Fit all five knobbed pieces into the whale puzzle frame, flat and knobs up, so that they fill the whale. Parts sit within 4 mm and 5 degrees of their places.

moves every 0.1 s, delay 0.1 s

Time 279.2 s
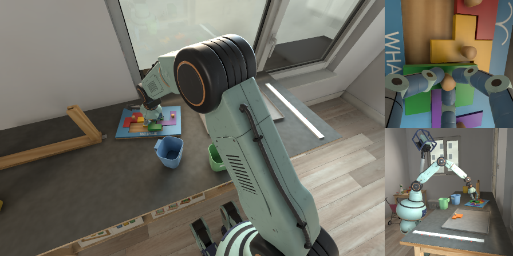C551 R443644379477593529541482589013t500485646i511506646m486507646e502536307

hold
R500500501499499498500
R500501502496498495500
R499503502496498495500
R500505502498499497500
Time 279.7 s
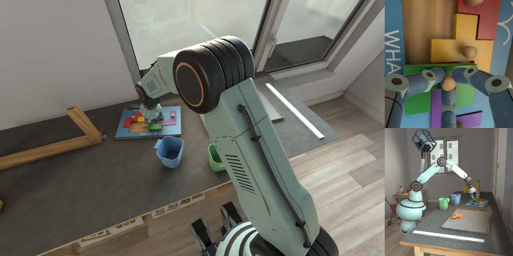C551 R443645380480594526540483590013t500485646i511506646m486507646e502537308

R499504501
R499503501t499509496i496496498
R499503501
R500504501501500502500
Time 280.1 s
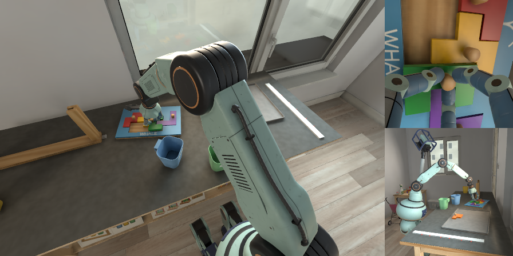C551 R443646380483595525538484591013t500485646i512506646m486507646e500539309

R500505499502500503500
R502505498503500503500
R502504498503500503500
R501502499502500502500
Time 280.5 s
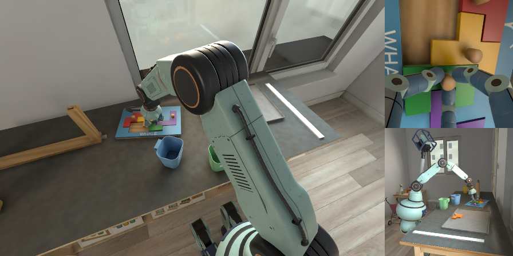C551 R443648380479594527539482590013t500485646i512506646m487507646e501539309

R501502500
hold
R500501500t499510495i494497497m510490494
Rt499511494i493496496m511490493
Rt499512494i491495495m512489492
Rt499507497i495497498m508493496
R500500500t500501500i499499500m501499500
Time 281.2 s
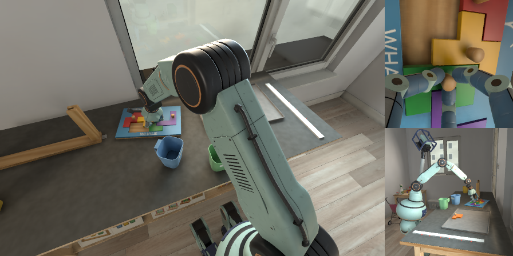C551 R443649380478593529539482590013t500485646i512506646m487508646e501538308

Rt500498500i502501500m498501500
R500500500t500496500i503502500m497502500
Rt500493500i507504500m494503500
R500499500t500492500i507504500m494503500
R500495500t500493501i505503500m497502500
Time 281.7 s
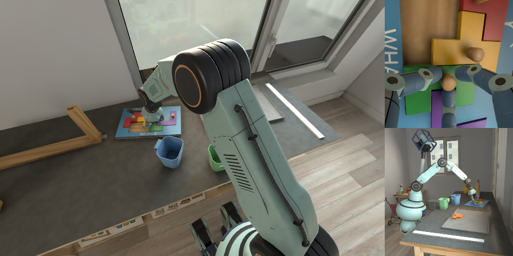C551 R444649380478593529539482590023t500480646i517509647m482510646e501538308

R500486500t500495501
R501475500t500500501
R505467500500500501500
R515466501499502502500t500502500
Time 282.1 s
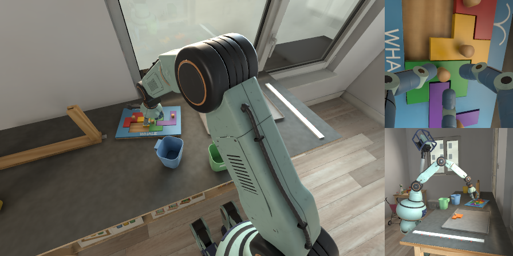C551 R444641380477593529539482590031t500475647i520511647m480512646e503535306

R535477502498506503500
R551489503498509504500
R560495503498511505500m500500501
R561499503498511506500
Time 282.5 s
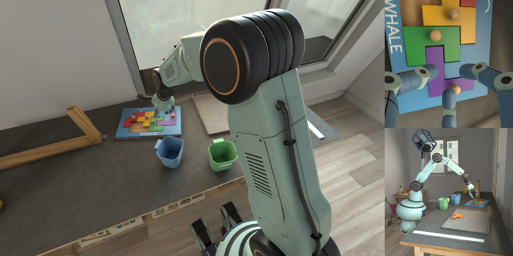C551 R461632380475592529549486586030t500477647i520511647m480512646e512527302

R563500503497511506500
R563500503497511505500
R561500503497511505500
R562501503497511506500
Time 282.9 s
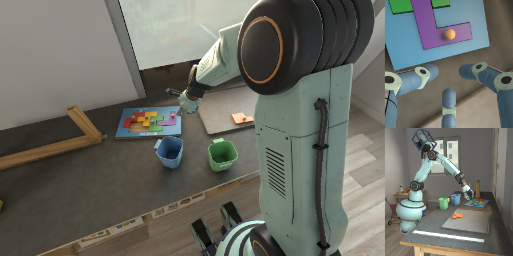C551 R488632381471591530563494577030t500477647i520511647m480512647e524521298

R563501503497510506500
R562501503496510505500
R562500503496511505500
R562500503496511506500
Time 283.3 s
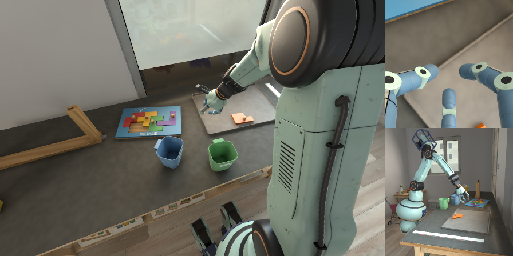C551 R515632383468589531575504566030t500477647i520511647m480512647e533519298

R562501503496510506500
R562501503496510505500
R562500504496511505500
R560502503496510506500
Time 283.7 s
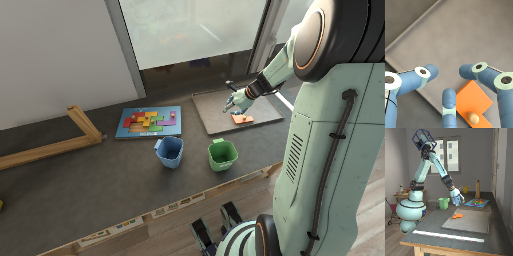C551 R538632383464588531582514555030t500477647i520511647m480512647e543520301

R557507503496509506500
R545513502497507504500
R524518501498504502500
R506518501
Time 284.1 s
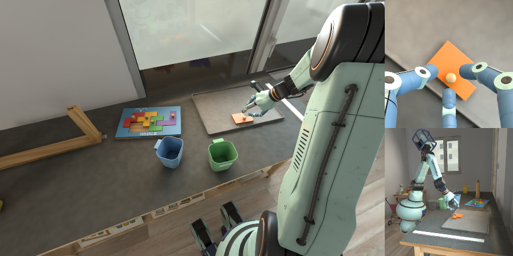C551 R563636384461586531587525542030t500477647i520511647m480512647e554525307

R500511500
R499505500
hold
hold
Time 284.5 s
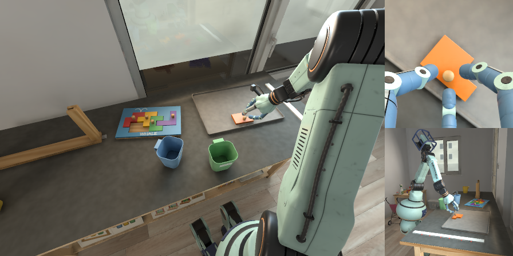C551 R564640385461587531587525542030t500477647i520511647m480512647e556528310

hold
R499507500
R498515501
R499518501
R500516501
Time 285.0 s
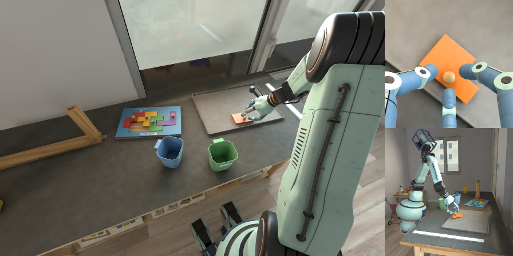C551 R563643385461587531588525542030t500477647i520511647m480512647e556529311

R500509500
hold
hold
hold
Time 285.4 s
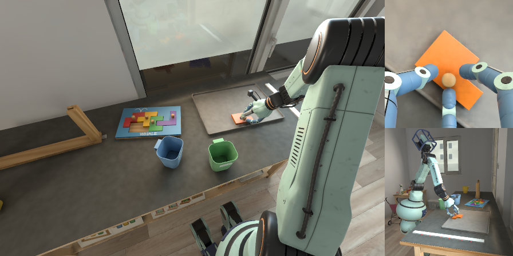C551 R563648385461587531588525542030t500477647i520511647m480512647e557531313

R500502500t500505500i496498500m505497500
R501503500
Rt500505500i495498500m505497500
R500501500t500505500i495498500m505497500
Rt500505500i496497500m505497500
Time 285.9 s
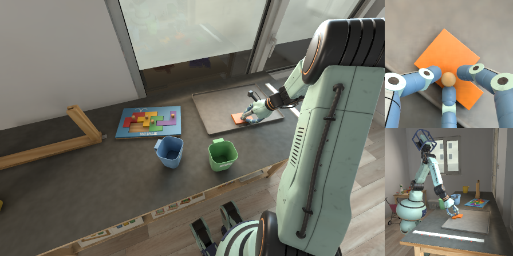C551 R563648385461587531588525542021t500482647i517510647m485509647e558532314

Rt500501500i496497500m501499500
Rt500504498i496497497m505497497
Rt500508496i490494494m510494494
Rt500512494i487493492m514492492
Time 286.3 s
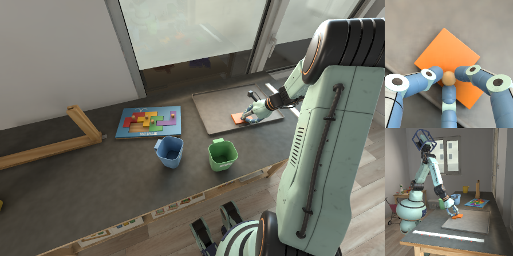C551 R563649385461587531588525542016t500483647i514508647m487508647e557532314

R500499500t500509496i490495495m510494494
R500493500499500499500
R500485500
R500477500499500499500i490494495m509494495
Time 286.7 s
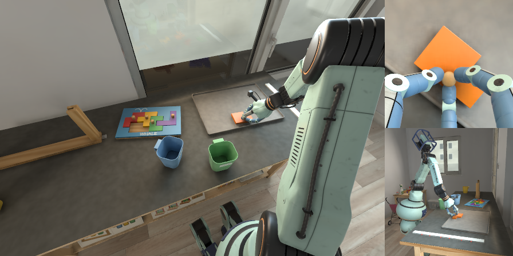C551 R563647385461587530588524541013t500485647i513508646m489507646e557531313

R500473500499500498500
R500476500498500498500
R499482500
R500489500
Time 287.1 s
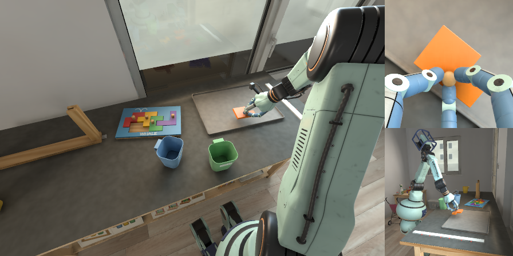C551 R563637385464589529588523541013t500485647i513508646m489507646e554526308

R500497500
hold
hold
R489498499500501499500
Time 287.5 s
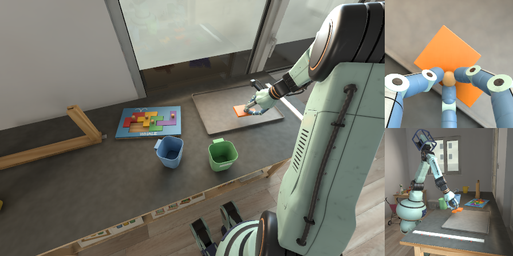C551 R563635385464589528588523541013t500485647i513508646m489507646e554525307

R476495497
R460493495500501500500
R448494493499502500500
R441496493499502500500
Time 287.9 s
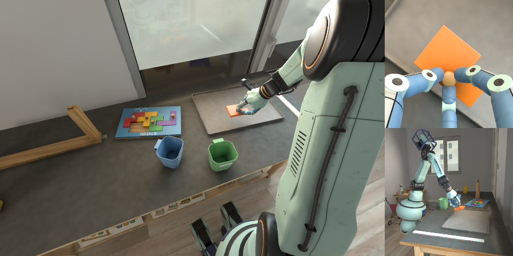C551 R550633383465589529589523539013t500485647i513508646m489507646e548522304

R439499493500502500500t500509495i490493494
R437500492500502500500t500510495i488492493m511494494
R437499492499502500500t500511494i487491492m512493493
R437499492499503500500t500512494m513492492
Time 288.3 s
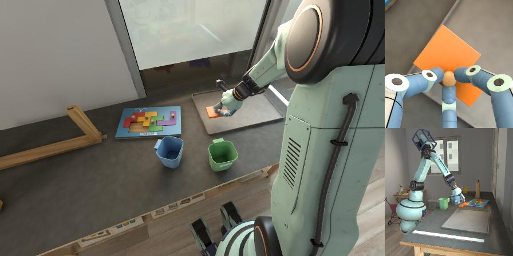C551 R523632380467590529591522536013t500485646i513508646m489507646e538519298

R438500492i486490492
R439500492499502501500m513492493
R439500492499502501500
R438500492500502500500t500510495i488492493m510494494
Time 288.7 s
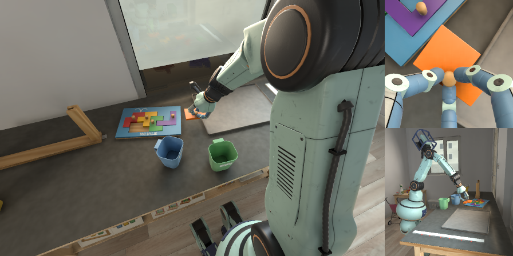C551 R496632377468590529592522532013t500485646i513508646m489507646e530518295

R437499492500502500500t500511495i487491492m511493493
R437499492499502501500i486491492m512492493
R438499493499503501500
R439500493499503500500i487491492m511493494
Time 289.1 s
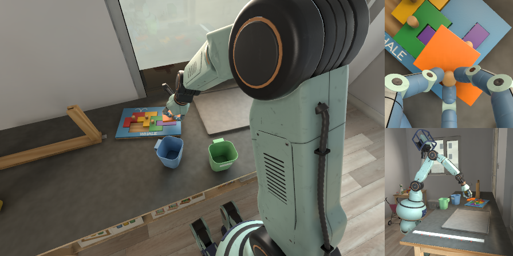C551 R469632374470591529593522529013t500485646i513508646m489507646e521520296

R437500492t500509496i489492494m509494495
R437500492500502501500t500508496i490493494m508495496
R440501492500503501500t500509496
R448509493
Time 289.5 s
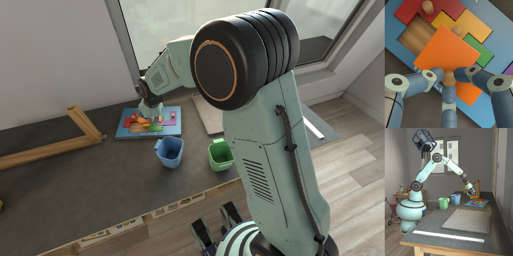C551 R442632371471591530594521526013t500485646i514508646m489507646e509526298

R460518494499502500500m509494495
R479523497t500510495i488492493m510493494
R493525499500500501500t500509496i489493494m509494495
R500517500i490493495m508495496
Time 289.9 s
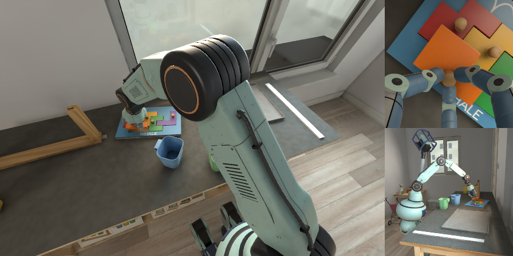C551 R428640369473591530595521523013t500485646i513508646m489507646e498534301

R501509500
R501504500i490493494
hold
hold
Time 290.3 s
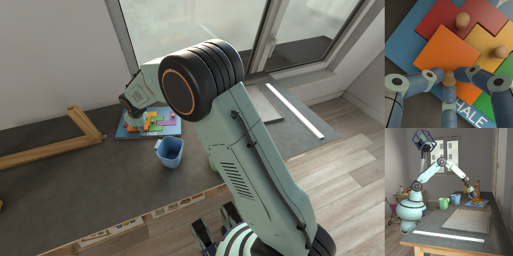C551 R428644369472591530595522523013t500485646i514508646m489507646e497536303

hold
R500501500501501498500
R499502500504504493500
R498503501504504492500
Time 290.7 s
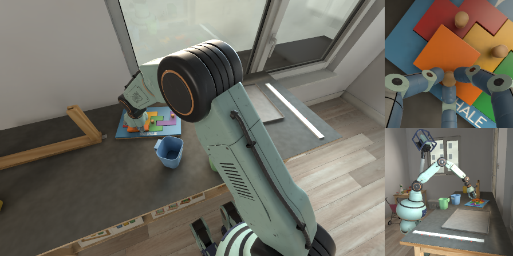C551 R428645369474591531596519522013t500485646i514508646m489507646e497536303

R499503501i489493494m508494495
R500503500i490493494
R499502498501500500500m508494496
R499503498500500500500
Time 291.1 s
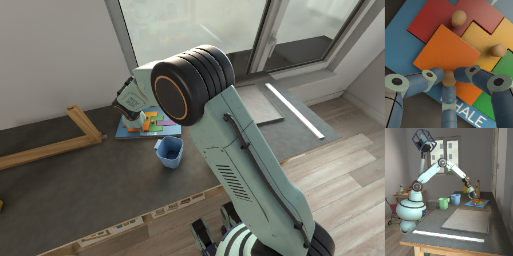C551 R428646370480592535597513520013t500485646i514507646m489507646e494538302

R500504500499500501500
R501505501498500502500
R502506501496500503500
R502505502496500503500
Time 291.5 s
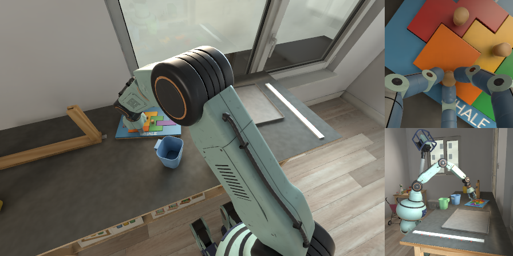C551 R428648369479592533597515520013t500485646i514508646m489507647e494539303

R501503502498500502500t501509496i489493494m508494495
Rt501511495i487492493m509494494
Rt501512494i486492492m511493494
Rt501512494i485491492m511493494
Rt501512494
Rt501512494
Rt500507496i491495495m507496496
Rt500501499i498499499m501499499
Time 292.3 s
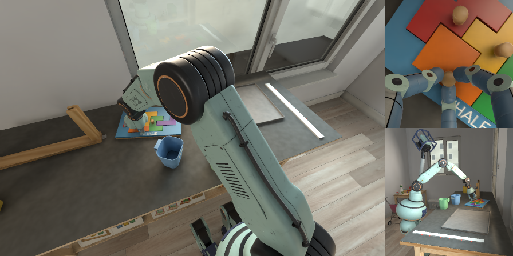C551 R428648370476592530596518519013t500484646i514507646m489506646e494539304

R501501500t500498500i502501500m499501500
R500500500t500497500i503502500m497502500
Rt500494500i506503500m492505500
Rt500494500i505504500m491505500
R500495500t500497500i503502500m494504500
R500486500m497502501
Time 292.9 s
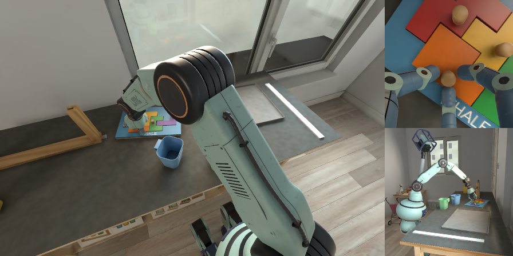C551 R428648370476592530596518519026t500478646i519510646m483510646e495539304

R501478499
R503470497501500501500
R506465493502500503500
R512463487504500505500
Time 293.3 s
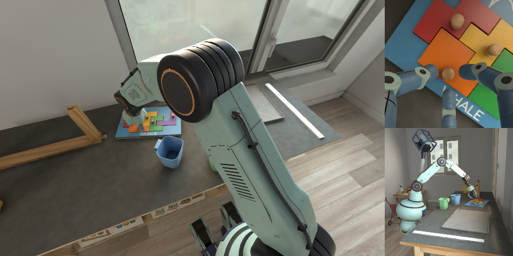C551 R429639369476592531596519519030t500477646i520511646m480512646e498534301

R518464482506500506500
R521466479506500508500
R520471480506499508500
R516478484505499506500
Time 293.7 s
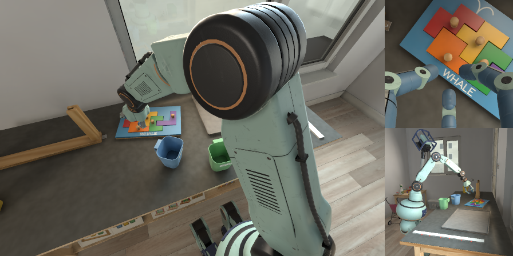C551 R435624362467586538594527521030t500477646i520511646m480512646e509521290

R510485489503500504500
R504493495
R501498498
R500500500
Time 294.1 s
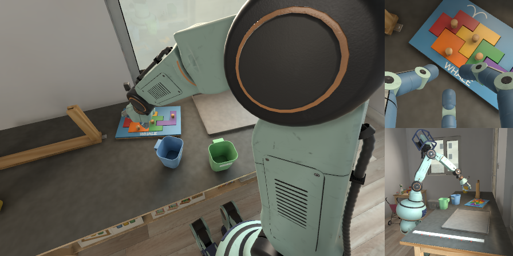C551 R440616357461582543592532524030t500477646i520511646m480512646e517515283

hold
hold
R500500500
hold
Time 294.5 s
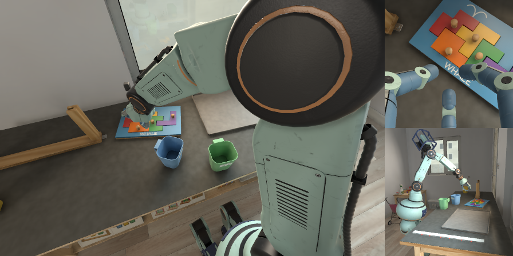C551 R440616357461582542592531523030t500477646i520511646m480512646e517515283

hold
hold
hold
hold
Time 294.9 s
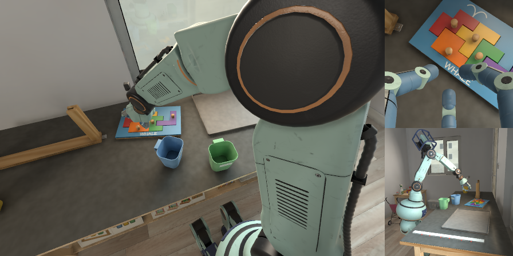C551 R440616357461582542592531523030t500477646i520511646m480512646e517515283

hold
hold
hold
hold
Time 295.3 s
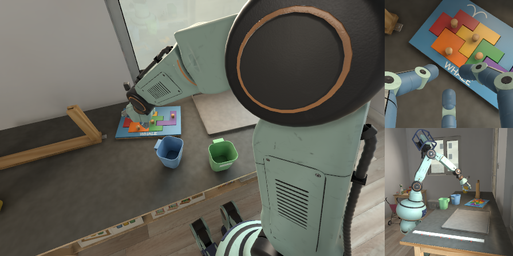C551 R440616357461582542592531523030t500477646i520511646m480512646e517515283

done
